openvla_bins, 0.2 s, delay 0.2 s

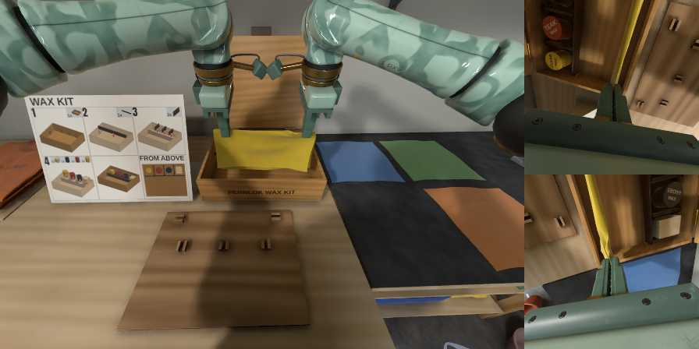R 106 -103 442, 1 62 78, -1 -78 62, 2. L -88 -105 444, -1 62 78, 1 78 -62, 2. Base. Head 0 42. Camera 438, 0 -74 -67

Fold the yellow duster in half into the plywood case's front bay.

128 124 137 133 128 128 9 128 124 136 132 128 128 0 128 128 128 128 128
